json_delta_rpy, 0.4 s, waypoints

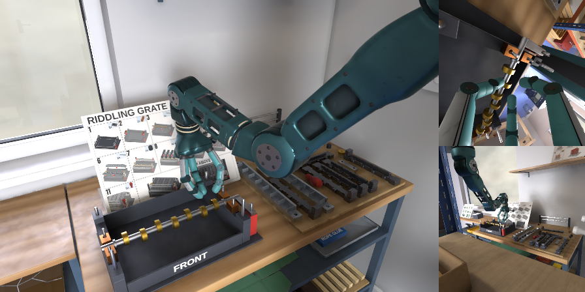R 399 254 121, -49 -19 -85, -83 -20 52, 32, tips 0 -25 153, 21 12 152, -21 12 152. Base. Camera -205 324 562, 87 -15 -46, -18 -98 -1

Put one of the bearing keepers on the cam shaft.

{"arm": {"position": {"x": 59.4, "y": -62.7, "z": 21.6}, "rotation": {"roll": 1.2, "pitch": -3.3, "yaw": -26.6}, "thumb": {"thumb_x": 0.0, "thumb_y": 0.7, "thumb_z": -0.8}, "index": {"index_x": 0.5, "index_y": 0.4, "index_z": -0.1}, "middle": {"middle_x": -0.1, "middle_y": 0.7, "middle_z": 0.1}}, "base": {"forward": -0.1, "left": 0.0, "turn_left": 0.0}}
